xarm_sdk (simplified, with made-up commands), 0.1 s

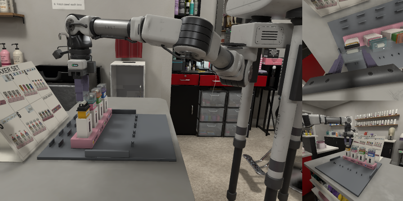R 793 108 187, 0 0 -100, -6 -100 0, 55. Base. Camera 589 871 379, -3 -96 -26, -100 3 2
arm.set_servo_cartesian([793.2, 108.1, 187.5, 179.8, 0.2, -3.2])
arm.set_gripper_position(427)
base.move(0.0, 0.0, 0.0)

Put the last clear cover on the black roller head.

arm.set_servo_cartesian([793.2, 108.1, 173.5, 179.8, 0.2, -3.3])
arm.set_gripper_position(335)
